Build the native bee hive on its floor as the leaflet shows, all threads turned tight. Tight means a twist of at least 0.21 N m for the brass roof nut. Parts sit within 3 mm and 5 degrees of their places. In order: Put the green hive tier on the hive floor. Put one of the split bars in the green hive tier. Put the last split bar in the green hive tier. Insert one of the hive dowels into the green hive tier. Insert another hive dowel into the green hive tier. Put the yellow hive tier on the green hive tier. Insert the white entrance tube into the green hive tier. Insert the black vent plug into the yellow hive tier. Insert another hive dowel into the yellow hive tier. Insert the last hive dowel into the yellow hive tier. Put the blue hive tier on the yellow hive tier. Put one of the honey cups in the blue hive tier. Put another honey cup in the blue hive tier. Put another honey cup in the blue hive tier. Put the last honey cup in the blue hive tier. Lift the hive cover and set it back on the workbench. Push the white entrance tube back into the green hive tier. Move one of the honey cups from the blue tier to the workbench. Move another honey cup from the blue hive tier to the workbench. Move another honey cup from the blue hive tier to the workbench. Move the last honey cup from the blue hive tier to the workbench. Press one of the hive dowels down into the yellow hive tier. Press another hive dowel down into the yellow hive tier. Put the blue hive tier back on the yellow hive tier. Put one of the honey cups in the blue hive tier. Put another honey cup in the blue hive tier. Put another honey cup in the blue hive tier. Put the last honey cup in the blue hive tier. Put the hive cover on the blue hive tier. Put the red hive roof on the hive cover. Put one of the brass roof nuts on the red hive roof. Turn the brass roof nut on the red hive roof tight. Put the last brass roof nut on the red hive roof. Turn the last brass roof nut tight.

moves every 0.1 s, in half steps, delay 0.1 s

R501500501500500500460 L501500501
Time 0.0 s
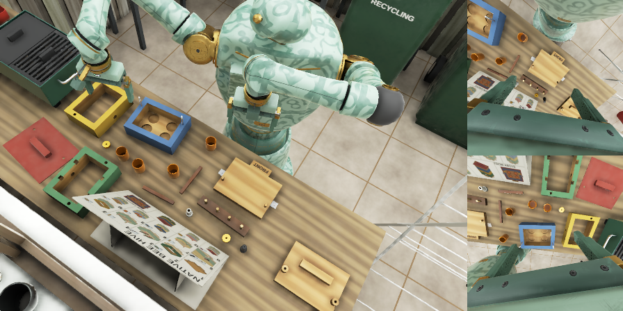C562 R430711405500600499402500518110e432662477 L531711386500600500598500481110e602660370

R499506496500490500460 L511510503
R494518487500474500460 L525524507500500497500
R490530477500458500472 L538538512500498497500
R486538470500448500500 L547546514501496499500
R485540468500442500500 L546544512500494500500
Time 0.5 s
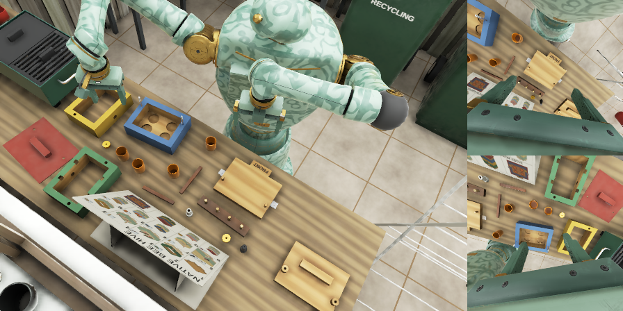C562 R428715401500600499400500497070e428666474 L537717387501600500598499482110e605662368

R485542468500440500500e462564464 L538536509499494501500
R485542468499440501500e466564466 L522522507
R485542468499442501500e473556467 L510508505
R486540470500442500500e481546466 L503500503501500501500
R486542470500442500500e486536470
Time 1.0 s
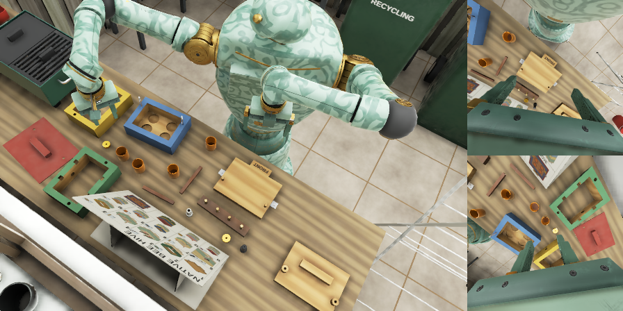C562 R424726392500600499416500446046e419681465 L544723389500600499599500485110e612666365

R485542468500442500500e490526471 L501500501500500500500
R485542468499440501500
R485542468497440500500
R486540467497440500500 L500498500
R486540467500440500500
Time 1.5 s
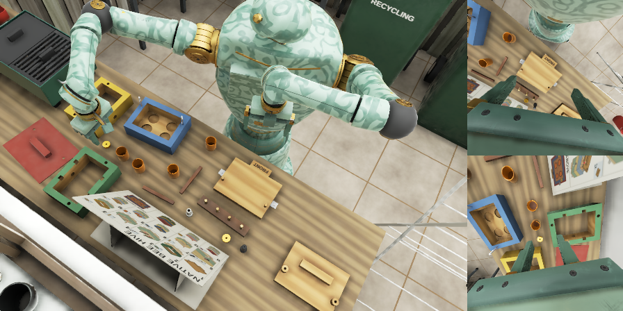C562 R420737384500600499456500410046e417687457 L544723389500600499599500485110e612666365

R485540468500440500500
R485540468499442501500
R485540468497442500500
R485540468497440500500
R486540467499440501500
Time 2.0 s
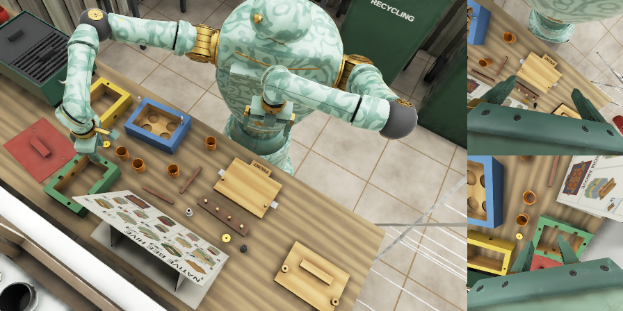C562 R416748375501600500508500400046e417687448 L544723389500600499599500485110e612666365

R486540467499440501500
R486538467499440501500
R483540467499440499500
R483540467499440499500
R486540467499442501500
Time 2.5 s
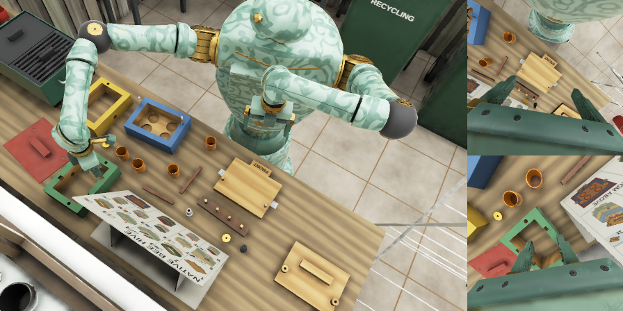C562 R412759367501600500558500419046e418688438 L544723389500600499599500485110e612666365

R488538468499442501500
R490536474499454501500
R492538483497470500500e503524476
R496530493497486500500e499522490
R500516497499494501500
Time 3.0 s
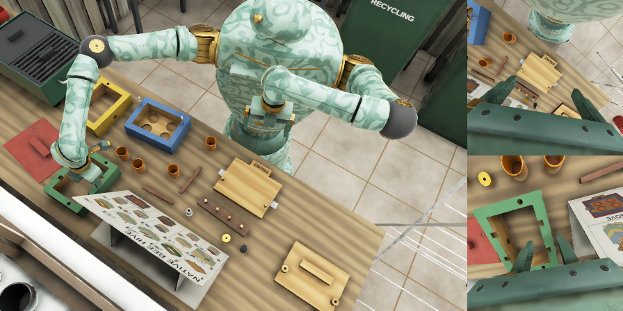C562 R409770360501600500585499448046e420693429 L544723389500600499599500485110e612666365

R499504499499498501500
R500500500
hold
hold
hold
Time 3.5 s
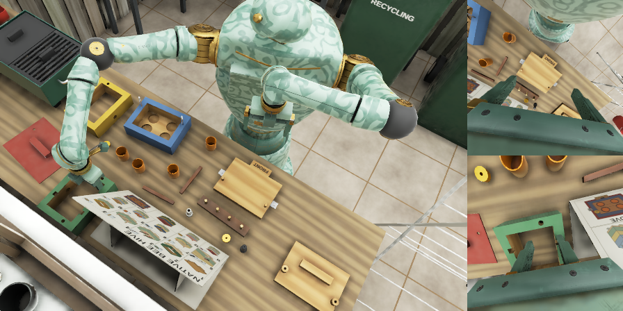C562 R409771360500600499586499449046e420694428 L544723389500600499599500485110e612666365

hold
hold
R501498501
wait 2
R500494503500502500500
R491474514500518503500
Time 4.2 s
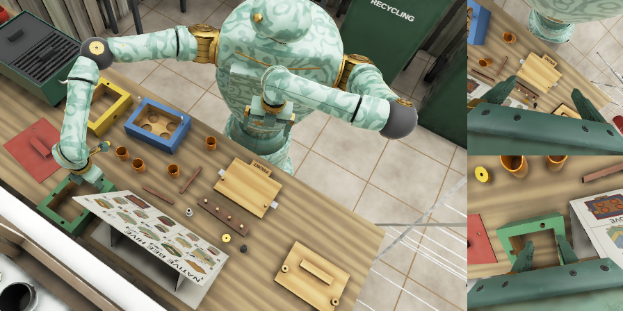C562 R409771360500600499586499449046e420694429 L544723389500600499599500485110e612666365

R482450527498536504500
R474430540497550505500
R471420545498558507500
R471424545498562507500
R474432545497562505500
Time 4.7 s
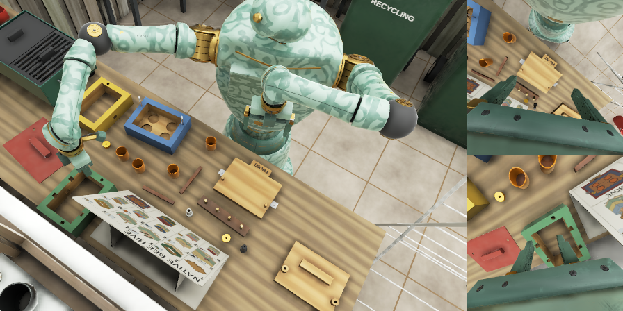C562 R403756368495600498560501420046e418690439 L544723389500600499599500485110e612666365

R476444545496562501500
R481452544496564498500
R488462543497564497500
R494470541499564496500
R501480537498562491500
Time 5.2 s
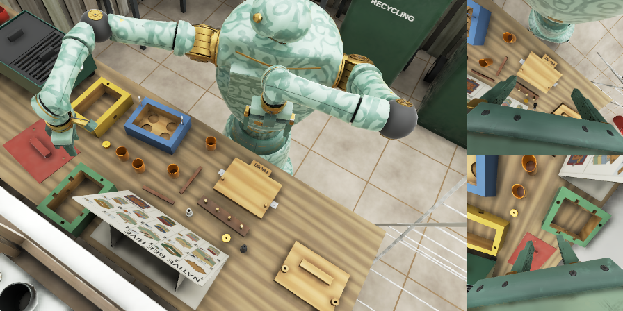C562 R398743379494600497508497400046e416690451 L544723389500600499599500485110e612666365

R504488534498562491500e496530531
R511498530498562489500
R517506525499562487500
R525512515499562484500
R529518509501562483500
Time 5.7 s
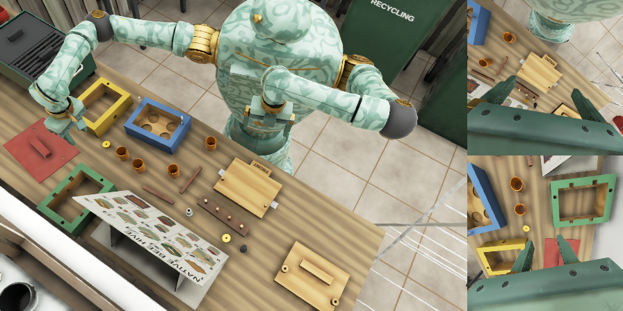C562 R401742387503600495453497412046e415697459 L544723389500600499599500485110e612666365

R534524499502560482500
R539528489504560480500
R545532478507560481500
R548532467508558479500
R549528453510558481500
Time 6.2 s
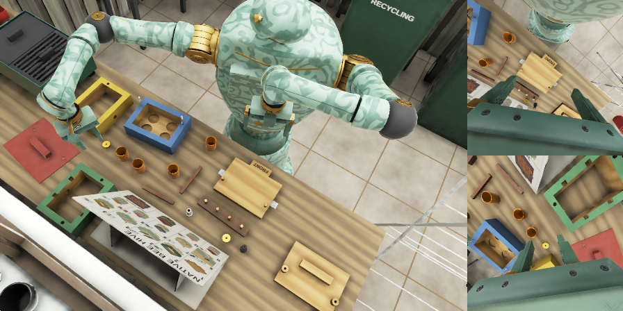C562 R411750384517598494415512449046e415699460 L544723389500600499599500485110e612666365

R548520440512558484500e509444433
R543508431518558490500e519438416
R535494425519560497500
R518474424517560507500
R501456432516558515500
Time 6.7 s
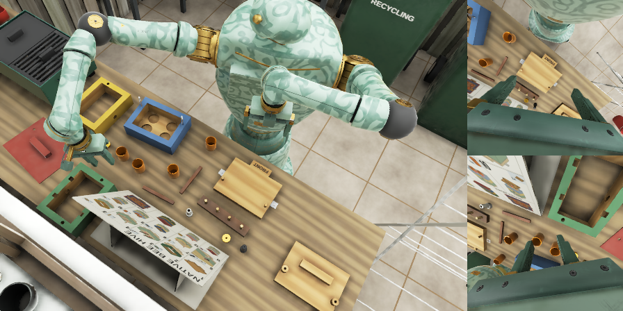C562 R421752368524597497403524502046e419684442 L544723389500600499599500485110e612666365

R476444443512554522500e534458440
R459444454508550527500e531470456
R455452468504542526500e523480469
R462464478502532520500e515488478
R478478488499518511500e506496492
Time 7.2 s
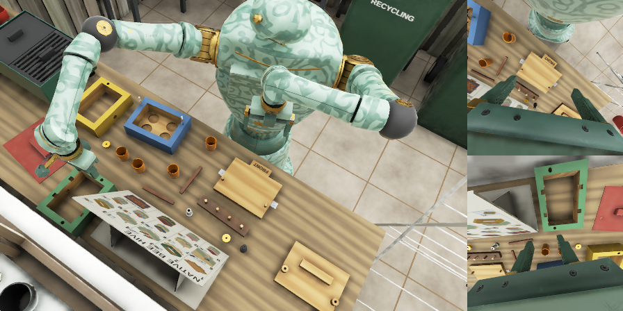C562 R414740355504600499411504546046e427673426 L544723389500600499599500485110e612666365

R492492497500506506500
hold
hold
R501498501 B500499500
B501492499
